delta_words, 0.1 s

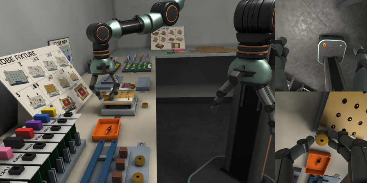R -138 265 694, 0 100 0, 96 0 29, 26, tips 0 -22 146, 12 21 147, -12 22 147. L 250 234 423, 0 100 0, -61 0 79, 126, tips 0 75 145, 12 -74 147, -12 -74 147. Base. Camera 348, -2 35 94, 100 5 0

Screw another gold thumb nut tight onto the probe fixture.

R right 0 ccw 7 close 1t500500500i500500501m500500500 L right 0 tipaway 0 B500500500
